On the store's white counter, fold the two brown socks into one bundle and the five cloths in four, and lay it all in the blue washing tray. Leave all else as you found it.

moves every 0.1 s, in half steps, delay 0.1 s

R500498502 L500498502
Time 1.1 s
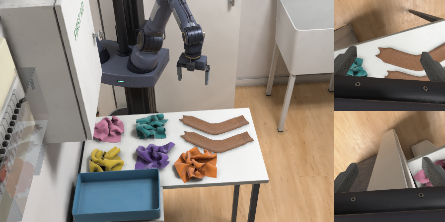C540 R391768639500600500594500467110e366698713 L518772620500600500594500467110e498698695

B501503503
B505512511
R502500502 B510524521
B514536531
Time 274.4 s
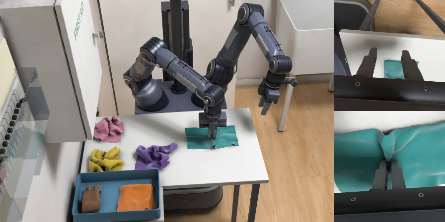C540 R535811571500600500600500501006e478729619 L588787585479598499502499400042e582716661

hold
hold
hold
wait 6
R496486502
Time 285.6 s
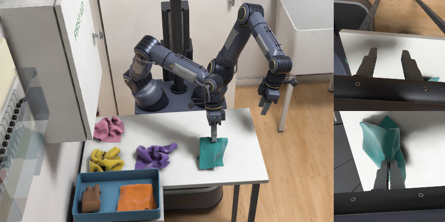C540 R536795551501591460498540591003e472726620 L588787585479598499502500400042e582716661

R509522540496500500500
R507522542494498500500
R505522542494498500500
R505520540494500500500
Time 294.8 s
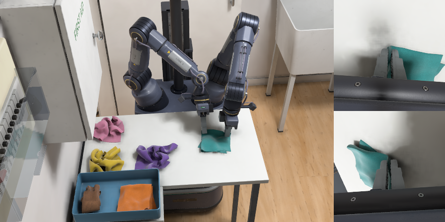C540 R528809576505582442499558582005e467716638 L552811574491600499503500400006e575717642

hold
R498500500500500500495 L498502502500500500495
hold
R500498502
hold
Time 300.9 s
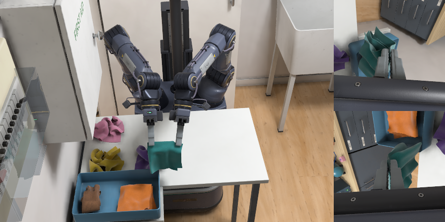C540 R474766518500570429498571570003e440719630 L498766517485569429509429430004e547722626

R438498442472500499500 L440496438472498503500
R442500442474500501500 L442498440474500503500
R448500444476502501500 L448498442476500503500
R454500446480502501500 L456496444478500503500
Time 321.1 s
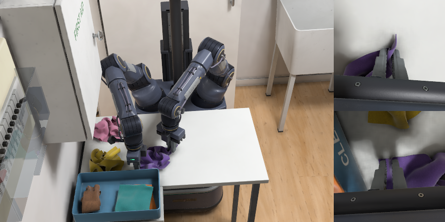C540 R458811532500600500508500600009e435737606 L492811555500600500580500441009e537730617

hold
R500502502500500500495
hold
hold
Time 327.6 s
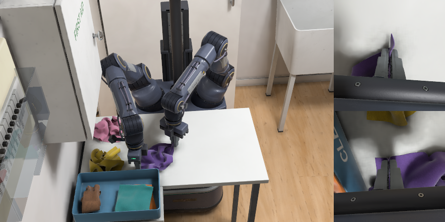C540 R459810532500600500507500600002e436737606 L496809562500600500581500441004e540726621

R508498506500494500500 L519498535500494500500
R508498506500492500500 L519498537500492500500
R508496504498492500500 L519500537500492500500
R508498504500492500500 L521500535500492500500
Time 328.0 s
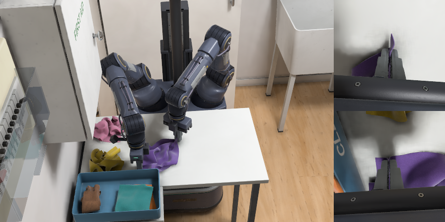C540 R461810533500600500502500600002e436737606 L500809569500600500584500446004e544722626

R508498504500492500500 L519498533500492500500
R508498504500492500500 L515498531500492500500
R508498504500492500500 L513498526500494500500
R506498504500494500500 L511500522500494500500
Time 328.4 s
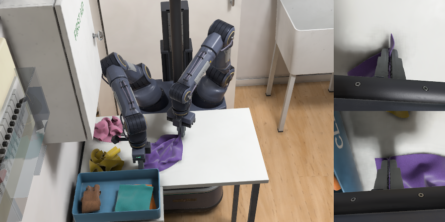C540 R462810533501600500496500600002e436736606 L504810576500600500587500451004e548719632

R504498504 L508500514
hold
L502498502
hold
R500496502498500500500 L502494502
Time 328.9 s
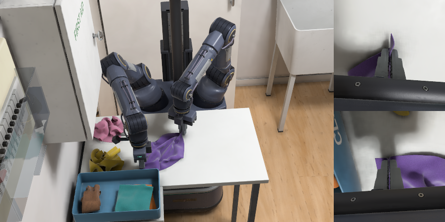C540 R463810534501600500494500600002e436736606 L505810578500600500588500453004e550718634

R498476504492500500500 L500472504500500502500
R496452506486500502500 L496446506500500506500
R496436508482500501500 L494428508500500508500
R496434508480500499500 L494426510500500506500
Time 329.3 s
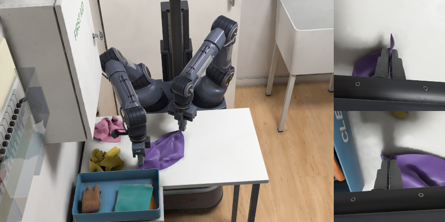C540 R462803534500600493495507600002e435733610 L504802579497600500588503453004e552717636

R494432508478498499500 L492422510500500506500
R492434510478498499500 L490422512500500506500
R490442510480500499500 L487432516
R488460512486500500500 L485452518500500504500
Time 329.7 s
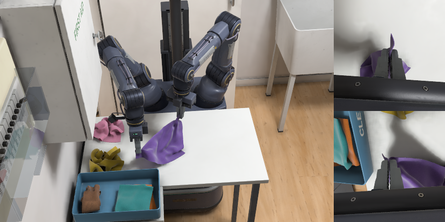C540 R460789536501597477494523597002e432726621 L502785581492600499588506453004e555715641

R488484514494500500500 L481480519500502504500
R488506514502500500500 L477508523500504504500
R488524514508500500500 L475526525500504502500
R485530516512500500500 L477534525500504502500
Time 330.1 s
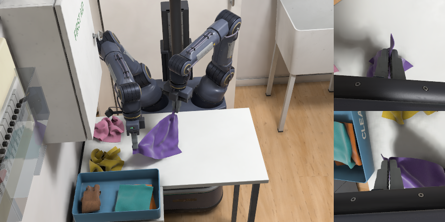C540 R457787538501597474494526597002e430723627 L498783585490599499587508451004e556714643

R487534516514500500500 L479538523500506502500
R490536514514500500500 L479540521500506500500
R492540512514500500500 L481544519498504500500
R494542510514500500500 L483550515498504500500
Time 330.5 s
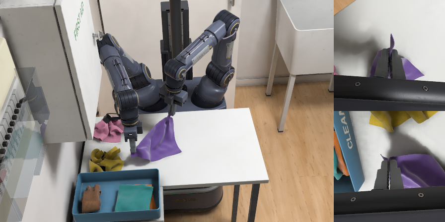C540 R455795541501599485494515599002e429725624 L493792589490599500585509448004e554714642

R496544506512500500500 L488554512500506500500
R496548504510500500500 L490560510500506500500
R498546504510500500500 L492558510500504498500
R500538504508500500500 L494550508498504498500
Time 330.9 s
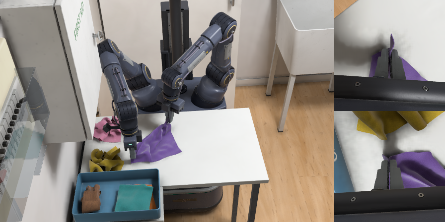C540 R453806542501600493494507600002e429728619 L490804591490600500583508445004e551715640

R500522504 L496530504
L500508502500500500500
hold
hold
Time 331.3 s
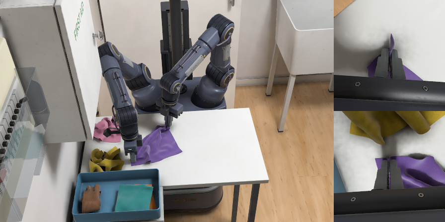C540 R453810542501600496494504600002e429730616 L489810592491600500582507444004e548716638

hold
L502498502500500500505
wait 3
R502498502
hold
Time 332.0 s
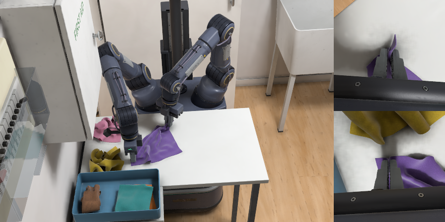C540 R453810542501600496494504600002e429730616 L489809592491600500582507444007e548716638

L500498502500500500509
hold
L500496502
L504480502
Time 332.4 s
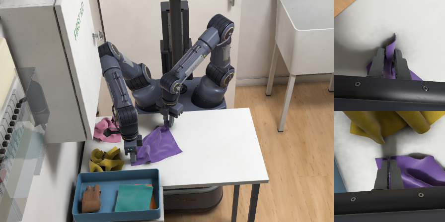C540 R453810542501600496494504600002e429730616 L489809592491600500582507444016e548716638

L506462500498500500506
L506454498
L508458496500500500503
L508474492500504500500
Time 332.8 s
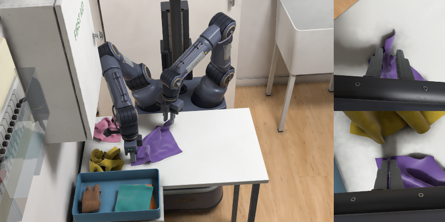C540 R453810542501600496494504600002e429730616 L490803592491600499582507444022e550715640

L509486484500510500505
L511494474498518498500e490504488
L511498464498526496504
L511498458498532494500
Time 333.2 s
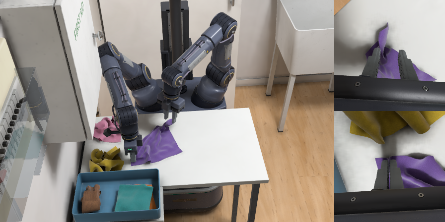C540 R453810542501600496494504600002e429730616 L492799588492600500578506438030e551716639

L514498452498536494504
L514498448498538494500
L512498446498536494500
L510498446498532496500
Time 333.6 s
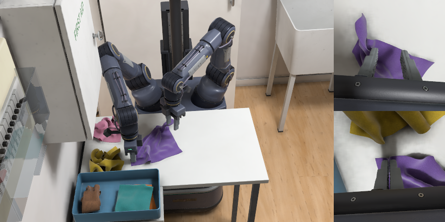C540 R453810542501600496494504600002e429730616 L494799578496600500560502420038e548718632

L510498446498528496504
L510498452498522496500
L507500458498514498500
L507514462
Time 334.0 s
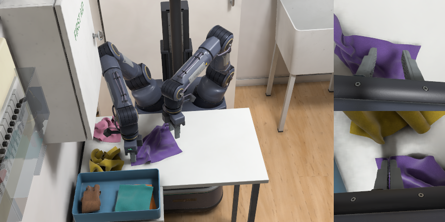C540 R453810542501600496494504600002e429730616 L496799566500600500542500409042e546723625

L505530466500502500500
L505540470
L503542478
L502530490
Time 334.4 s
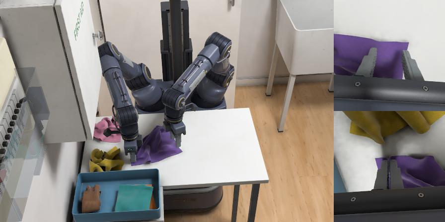C540 R453810542501600496494504600002e429730616 L497804558500600500539500408042e544727619

L502518500
L502512502
L502510502
L500508502
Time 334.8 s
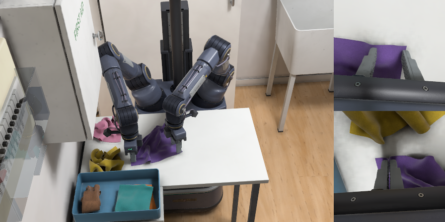C540 R453810542501600496494504600002e429730616 L497810557500600500539500408042e543728617

L500506502
hold
hold
L502500502500500500493
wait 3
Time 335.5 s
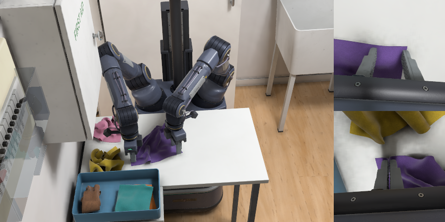C540 R453810542501600496494504600002e429730616 L497811557500600500539500408042e543729616

hold
hold
L500500502500500500497
hold
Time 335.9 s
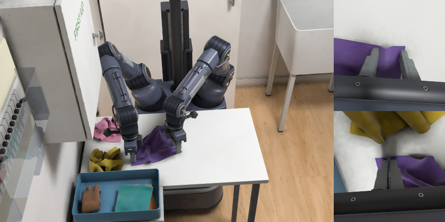C540 R453810542501600496494504600002e429730616 L497811557500600500539500408035e543729616

hold
hold
L502500502500500500494
hold
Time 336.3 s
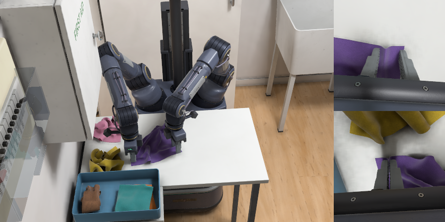C540 R453810542501600496494504600002e429730616 L497811557500600500539500408027e543729616

hold
hold
L502500502498500500496
hold
hold
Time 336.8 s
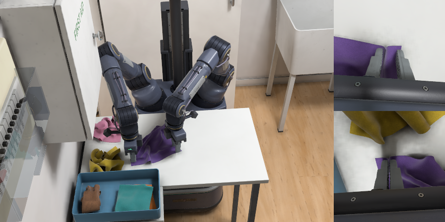C540 R453810542501600496494504600002e429730616 L497811557500600499539499408022e543729617

hold
L500500502500500500496
hold
hold
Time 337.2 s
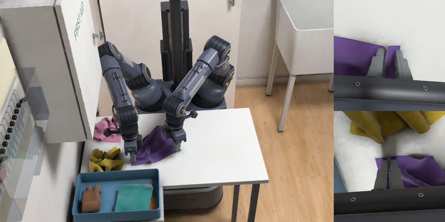C540 R453810542501600496494504600002e429730616 L497811557500600500539500408019e543729617

hold
L502500500500500500495
hold
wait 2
L500500502500500500496
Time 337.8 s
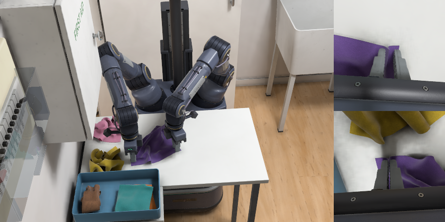C540 R453810542501600496494504600002e429730616 L497811557500600500539500408014e543729616

hold
hold
hold
L502500502500500502497
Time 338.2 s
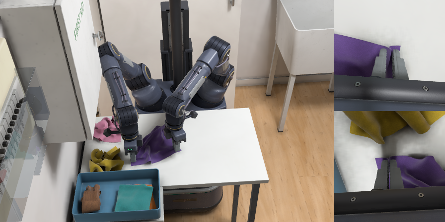C540 R453810542501600496494504600002e429730616 L497811557500600500539500408010e543729616

hold
L502500502500500500504
hold
L502500502498500500495
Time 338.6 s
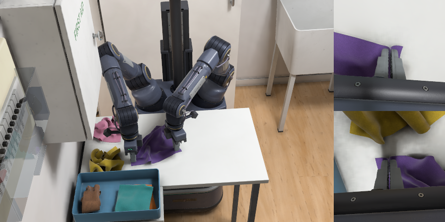C540 R453810542501600496494504600002e429730616 L497811557500600500539500408004e543729616

hold
L500500502500500500500
hold
hold
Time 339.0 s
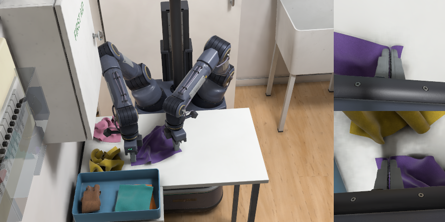C540 R453810542501600496494504600002e429730616 L497811557500600500539500408002e543729617

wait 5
R502488506500494502500 L508488502498506500500
R504476510498486502500 L516472505494512500500
R507466516496482500500 L522460507492514500500
R507462518496482500500 L522456507492514500500
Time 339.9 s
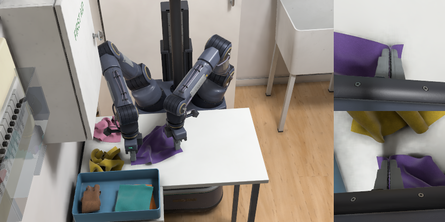C540 R454807543500600495489505599002e429729618 L499809557500600498535498406002e545727618

R507460518496484502500 L524454507494516500500
R509458520498488502500 L528452507496514498500
R515454521 L532450509498512498500
R523450523500500500500 L536446511498510500500
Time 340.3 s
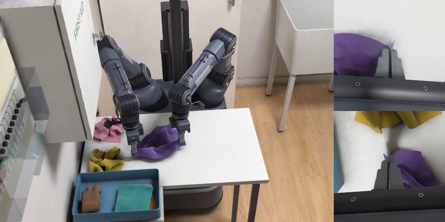C540 R455799547500600493478507597002e429725623 L504799558500600493525493403002e550723623

R531446525500504500500 L540444513500508500500
R537440527500506500500 L544442515500506500500
R543438529500508498500 L547440518500506500500
R547440532500510498500 L549442520500506498500
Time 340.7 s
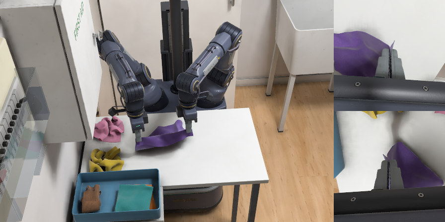C540 R461788551500600492480508598002e430722628 L512787561500600493519493402002e556720629

R549442534500510500500 L551444522500506498500
R549446534502508500500 L551448522500508498500
R551448536502508500500 L553450524502508500500
R551452540502508500500 L553452528502508500500
